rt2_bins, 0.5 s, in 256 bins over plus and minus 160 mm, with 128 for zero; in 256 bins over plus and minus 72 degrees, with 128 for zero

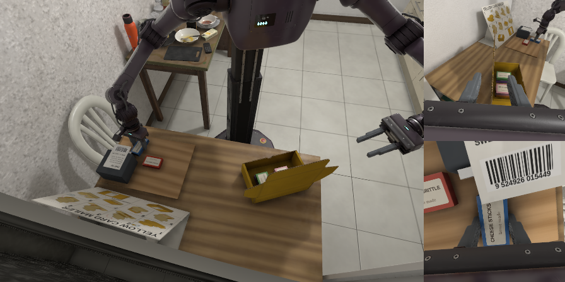R 179 -577 26, 10 -6 -99, -54 -84 0, 44. L 525 193 301, 5 -93 -37, -100 -5 -1, 44. Base. Camera 804 -309 906, -55 6 -83, 18 98 -5

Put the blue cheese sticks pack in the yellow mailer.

0 128 128 143 128 128 128 172 128 128 128 128 128 128 154 128 128 128
